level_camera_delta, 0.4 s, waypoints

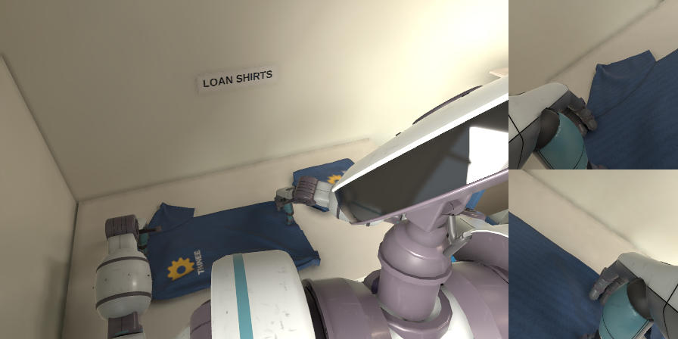R 121 935 897, -1 100 0, -33 -1 94, 60, tips 21 18 154, 30 98 155, 5 99 155. L -419 935 737, 1 100 0, 32 -1 -95, 60, tips 21 -18 153, 30 -98 154, 6 -98 154. Base. Camera 959, 0 62 79, 100 1 0

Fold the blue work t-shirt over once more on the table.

R500506500500500500499t500500500i500500500m500499500 L500507500t500500500i500500500m500501500 B500500500
